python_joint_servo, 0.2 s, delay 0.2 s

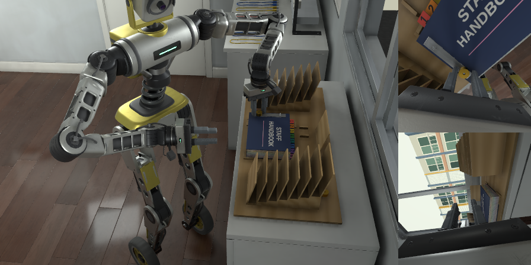R joints 66 55 -117 134 -64 -48 23, 373 -45 1021, 70 71 -1, 6 -7 -100, 30. L joints 66 66 -78 130 -104 89 43, 325 236 949, 0 0 -100, -35 -94 0, 31. Torso joints 468. Base. Camera 1175 -778 1894, -60 51 -62, 67 74 -5
right.servo_j([1.160, 0.966, -2.047, 2.331, -1.114, -0.845, 0.404])
right.gripper.move(0.030)
left.servo_j([1.152, 1.150, -1.357, 2.275, -1.808, 1.547, 0.748])
left.gripper.move(0.031)
torso.move(0.468)
base.move(0.000, 0.000, 0.000)

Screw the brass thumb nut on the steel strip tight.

right.servo_j([1.160, 0.966, -2.047, 2.331, -1.115, -0.845, 0.405])
left.servo_j([1.152, 1.149, -1.359, 2.278, -1.813, 1.549, 0.753])
left.gripper.move(0.000)
